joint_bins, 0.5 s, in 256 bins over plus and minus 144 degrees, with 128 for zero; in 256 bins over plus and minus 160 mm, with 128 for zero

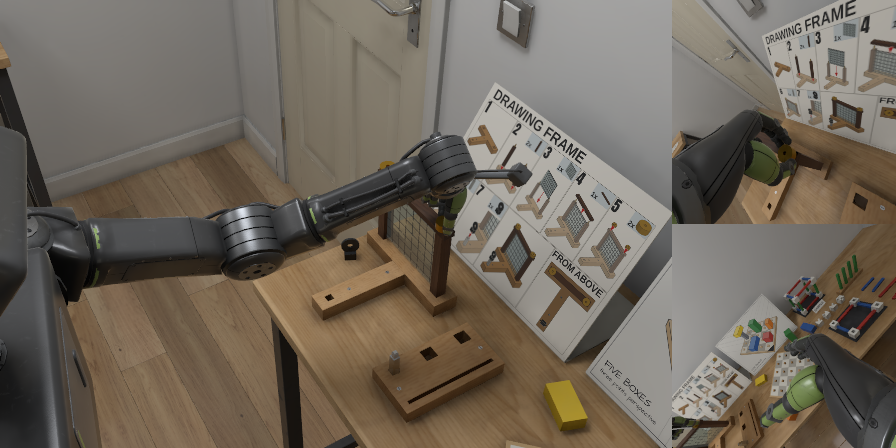R joints 9 72 9 131 -114 56 -68, 470 -269 348, 46 81 -37, 78 -57 -27, 96, tips 15 -12 123, 21 106 124, 4 106 125, -13 107 122, -28 104 102. L joints 67 8 -21 52 -12 -101 65, 670 293 200, 1 -1 -100, -43 -90 0, 23, tips 16 -29 123, 23 -65 124, 6 -68 125, -10 -40 64, -21 -39 58. Torso joints 443. Base. Camera 199 -535 1052, 24 70 -68, 94 -33 -1

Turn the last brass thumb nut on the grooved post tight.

128 128 128 128 128 128 128 255 128 128 128 128 128 128 128 128 128 128 128 128 128 128 128 121 139 131 141 157 142 83 16 128 126 127 128 130 128 127 130 127 128 128 125 128 127 125 128 128 128 128
